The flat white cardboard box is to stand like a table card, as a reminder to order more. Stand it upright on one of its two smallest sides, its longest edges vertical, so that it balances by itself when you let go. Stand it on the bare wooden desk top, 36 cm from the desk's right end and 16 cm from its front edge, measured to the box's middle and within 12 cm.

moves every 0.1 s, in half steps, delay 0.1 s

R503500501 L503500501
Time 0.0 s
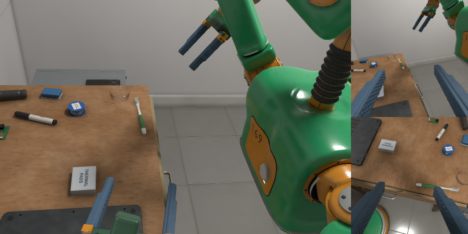C538 R513609450439576478471505596080e527546422 L494600334508518598600496492080e538604275

R503504501 L503504501
R502516499e499516498 L503516501e498516501
R502532499e499534498 L502532499e498532501
R502544499e498544501 L502544499e498542501
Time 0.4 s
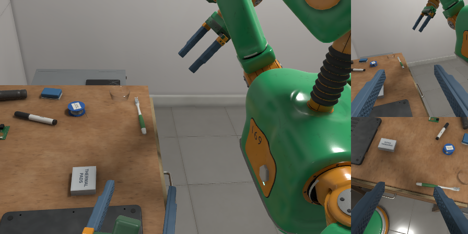C538 R513611450439576478471505596080e526548422 L494603334508518598600496492080e538606275

R503550501e498544504 L503550501e500546500
R503548501e499542503 L503548501e500544500
R503540501e499540498 L503540501e498540501
R502538499e499540498 L503538501e498540501
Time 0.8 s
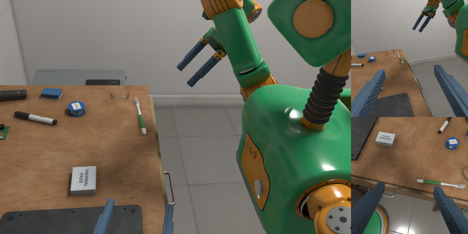C538 R513622450439576478471505596080e526557423 L494614334508518598600496492080e538615275

R502538499e499540498 L502538499e498540501
R502538499e499540498 L502538499e498538501
R503536501e499540498 L503536501e498538501
R503530501e501538494 L503530501e497536499
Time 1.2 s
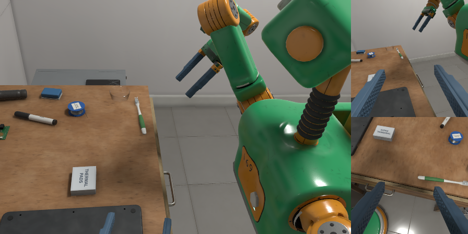C538 R513631450439576478471505596080e526566423 L494622334509518598600496492080e538624275

Re501526494 L503516501e497522499
R502502499
hold
hold
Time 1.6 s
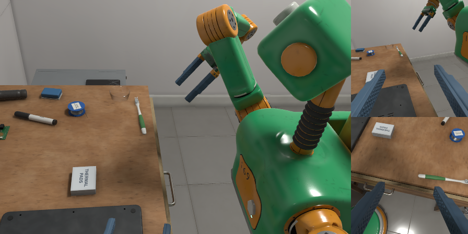C538 R513633450439576478471505596080e526572422 L494625334508518598600496492080e538629275

hold
R484504491500492500500
R465508480499484503500
R445514470499474503500e494500480
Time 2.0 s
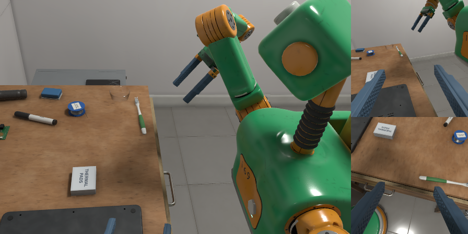C538 R511634449440576475467505594080e526572422 L494625334508518598600496492080e538629275

R431516460499466503500e490502478
R423518455501466504500e475512478
R420522453501466504500
R420522453501464504500
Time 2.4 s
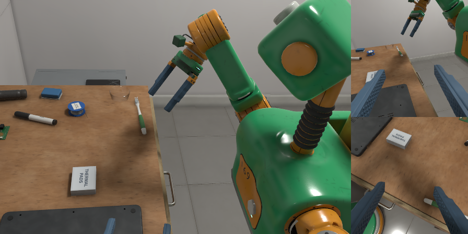C538 R495638440447575461445505583080e522573417 L494625334508518598600496492080e538629275

R420524453501464504500
R422528454499464506500
R427528453499466506500
R430528454499466506500
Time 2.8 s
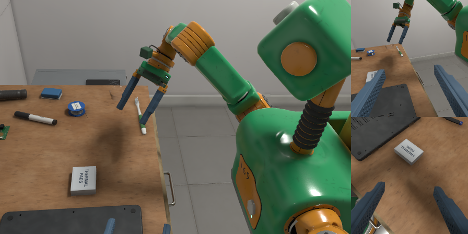C538 R477645429460574447424504564080e514580415 L494625334508518598600496492080e538629275

R433530456499464506500
R441532456499466506500
R446532457499466506500
R453532457499466506500
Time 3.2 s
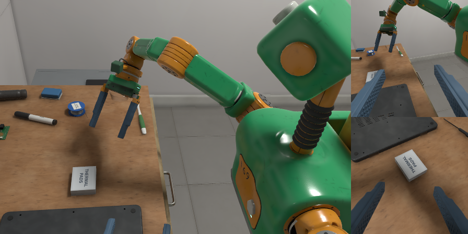C538 R463652419474573437409504541080e507590417 L494625334508518598600496492080e538629275

R463532460499466506500
R472530463499468506500
R481528469499472506500
R491522477501478504500
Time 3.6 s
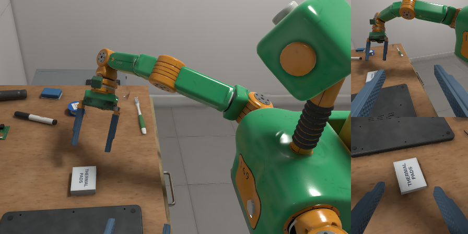C538 R455659410490572431401502516080e503603421 L494625334508518598600496492080e538629275

R500514486501484504500
R502506492499492503500
hold
hold
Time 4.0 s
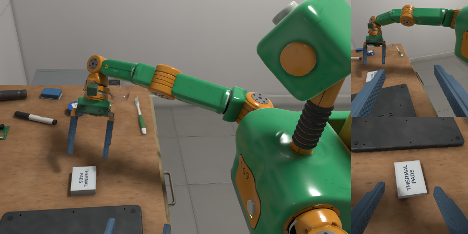C538 R455662407496572431400500506080e502611425 L494625334508518598600496492080e538629275

hold
R504500499
R505502497
R504512485
R502524472
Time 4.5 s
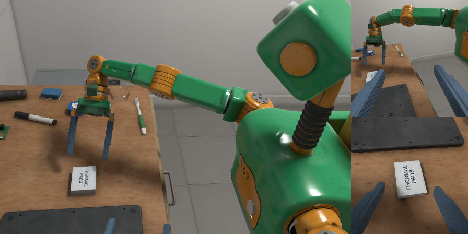C538 R455662407496572431400500506080e502611425 L494625334508518598600496492080e538629275

R501532466
R501536466e493518468
R501534470e494522473
R501530477
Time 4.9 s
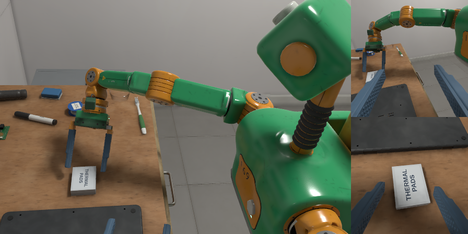C538 R454669400496572431400500506080e500612418 L494625334508518598600496492080e538629275

R503520486
R503512491
hold
R503500498
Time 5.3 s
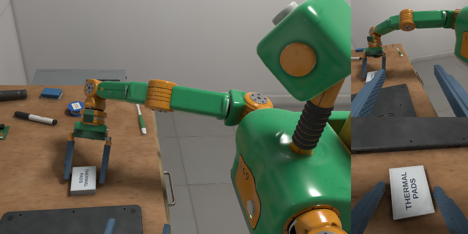C538 R454674396496572431400500506080e500615415 L494625334508518598600496492080e538629275

hold
hold
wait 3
R507498500
hold
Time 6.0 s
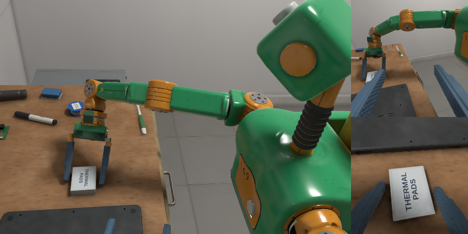C538 R454674396496572431400500506080e500615415 L494625334508518598600496492080e538629275

hold
hold
R503500501500500500497
hold
R503500501500500500497
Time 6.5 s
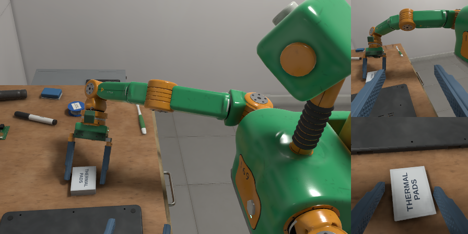C538 R454674396496572431400500506078e500614414 L494625334508518598600496492080e538629275

R504500499501500502497
R504498499501500502497
R502498499500500500497
R503500501500500500497
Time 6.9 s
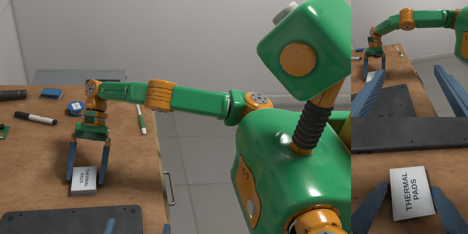C538 R455674396495572431400499506072e500614414 L494625334508518598600496492080e538629275

R503500501500500500497
R503500501500500500497
R504500499500500500497
R504500499500500500497
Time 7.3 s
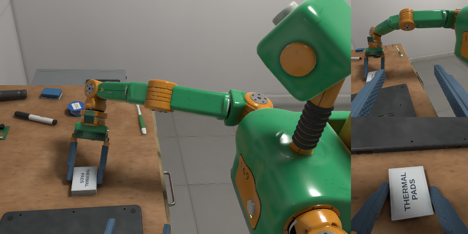C538 R454674396496572431400500506067e500614414 L494625334508518598600496492080e538629275

hold
R503488501500500500497
R503468501500500500497
R504450499500500500497
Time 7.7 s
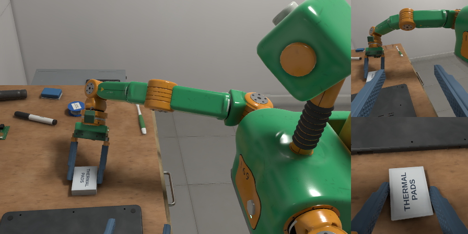C538 R454673396496572431400500506065e500613414 L494625334508518598600496492080e538629275

R504434499498500501497
R504434499
R504450499500500500497
R503470498
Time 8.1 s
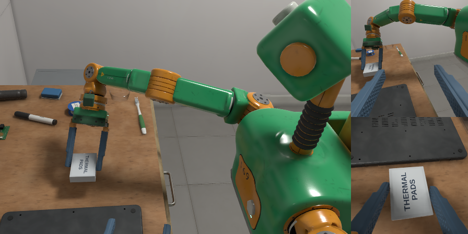C538 R454660396495572431400499506065e501606413 L494625334509518598600496492080e538629275

hold
hold
hold
hold
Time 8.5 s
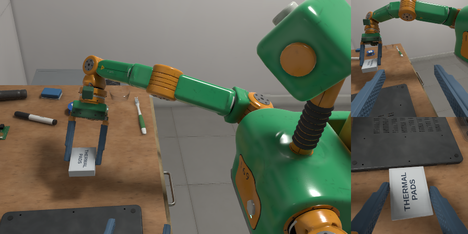C538 R454656396496572431400500506065e501604412 L494625334508518598600496492080e538629275

R504498502497522485500
R502498503494544470500
R501498504492562460500
R501498504490576451500
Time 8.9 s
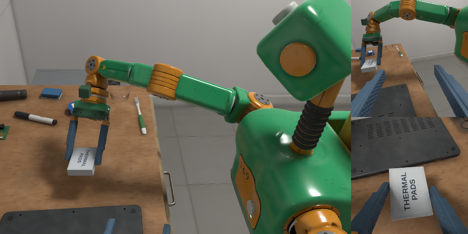C538 R454656396492571430403511522065e502602411 L494625334508518598600496492080e538629275

R501498504487582446500
R501498504484582445500
R501498504481582448497
R501498504479582449500
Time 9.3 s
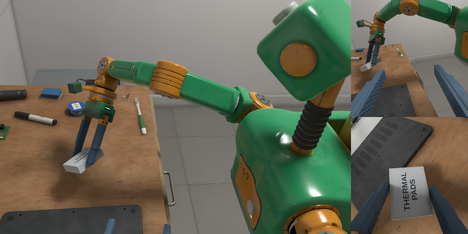C538 R454656397479571433445548568065e503597406 L494625334509518598600496492080e538629275

R501498504475582449497
R499498506473582450497
R499498506471582450497
R500498507467582452497
